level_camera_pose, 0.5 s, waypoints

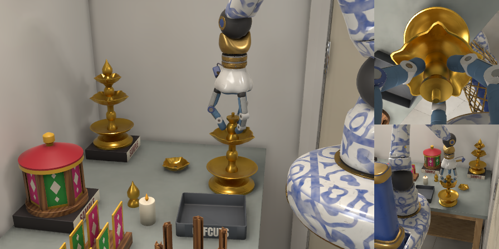R 107 386 994, 0 100 0, 99 0 -13, 30, tips 0 -23 147, 22 9 147, -18 14 147. Base. Camera 555, -1 36 93, 100 2 0
R527596499500600500599500487030t500500500i500500500m500500500 B500500500

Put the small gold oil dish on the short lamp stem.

R527582498500600500599500487045t500492500i505506500m491501499
